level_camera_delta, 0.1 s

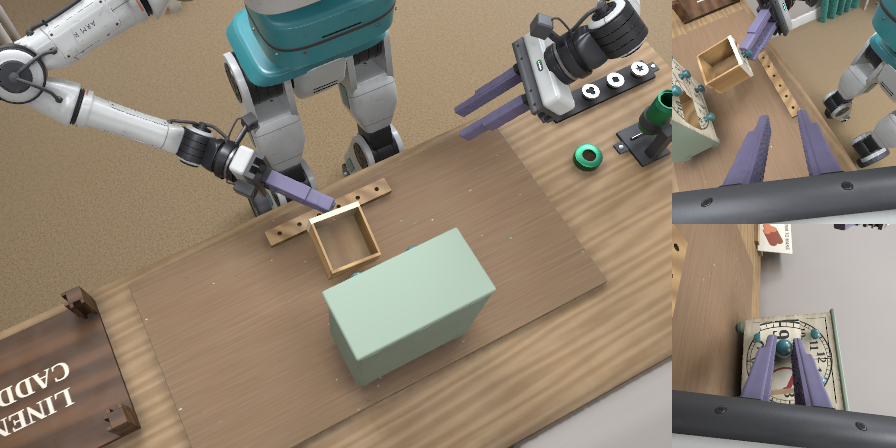R -26 995 493, 90 6 -43, -5 -97 -24, 20. L 205 882 588, -67 74 -7, -11 0 99, 35. Base. Camera 1147, -1 91 42, 100 1 0

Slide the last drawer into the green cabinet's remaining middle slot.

R552505505489496490480 L500500500500500500500 B500500500
